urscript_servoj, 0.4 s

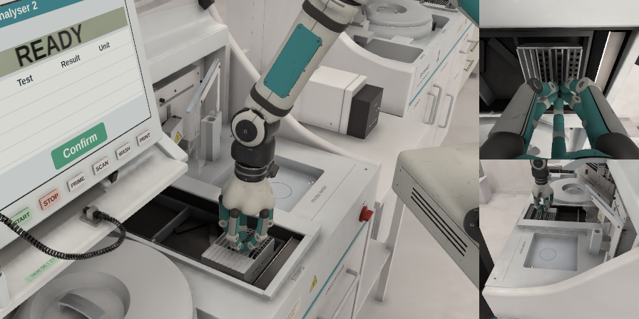R joints -59 43 111 12 25 -123, 294 429 63, -6 6 -100, -98 16 7, 7, tips 0 -13 145, 15 -4 145, 6 7 145, -8 9 145, -8 -3 146. Torso joints 878. Camera -553 695 792, 82 -24 -52, -26 -96 4
servoj([-1.0249, 0.7486, 1.9433, 0.2079, 0.4334, -2.1423])
rq_move(244)
set_thumb([0.000, -0.013, 0.145])
set_index([0.015, -0.004, 0.145])
set_middle([0.006, 0.007, 0.145])
set_ring([-0.008, 0.009, 0.145])
set_little([-0.008, -0.003, 0.146])
set_torso([0.878])

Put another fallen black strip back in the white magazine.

servoj([-1.0263, 0.7486, 1.9515, 0.2116, 0.4249, -2.1448])
rq_move(255)
set_thumb([-0.001, -0.004, 0.139])
set_index([0.006, -0.009, 0.141])
set_middle([-0.006, 0.000, 0.137])
set_ring([-0.001, 0.001, 0.139])
set_little([0.000, 0.002, 0.141])
